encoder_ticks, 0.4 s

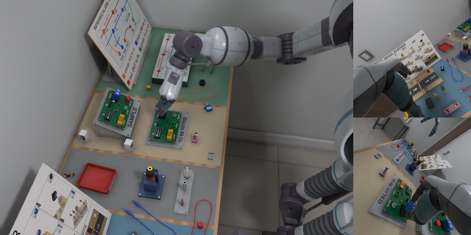R joints 36 36 -23 111 65 -71 -60, 627 -146 65, 33 4 -94, 5 100 7, 10, tips 22 38 153, 23 80 154, 9 56 79. L joints -2 47 45 134 61 -91 9, 434 517 257, 0 0 -100, -100 0 0, 119, tips 21 13 152, 30 -130 154, 6 -130 154. Torso joints 511. Base. Camera 365 715 1091, 15 -62 -77, -97 -23 0
2457,2458,1785,3315,2792,1241,1364,10,22,38,153,23,80,154,9,56,79,2026,2578,2557,3573,2737,1010,2150,119,21,13,152,30,-130,154,6,-130,154,511,0,0,2048

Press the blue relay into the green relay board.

2459,2458,1787,3299,2814,1243,1339,0,24,61,145,27,56,146,9,56,79,2026,2578,2557,3573,2737,1010,2150,119,21,13,152,30,-130,154,6,-130,154,511,0,0,2048
